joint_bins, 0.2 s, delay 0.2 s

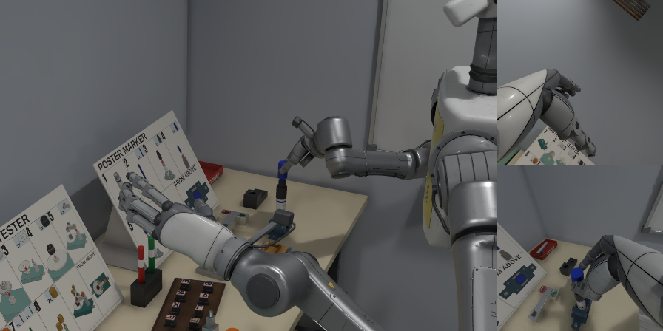R joints -4 47 -21 133 -10 -104 135, 482 -452 189, 61 -2 -79, -4 -100 0, 9, tips 16 33 134, 17 68 135, 7 49 68, -12 47 61. L joints -13 56 21 132 54 -11 86, 530 415 512, 56 -83 3, -76 -53 -38, 104, tips 9 10 133, 25 -112 135, 7 -113 135, -11 -113 131. Torso joints 819. Base. Camera 189 1508 1069, 18 -90 -41, -98 -21 4

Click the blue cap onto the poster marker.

127 129 126 126 127 131 131 0 128 128 128 128 128 128 128 128 128 128 128 128 128 128 128 128 128 128 128 255 128 128 128 128 128 128 128 128 128 128 128 128 128 128 128 128
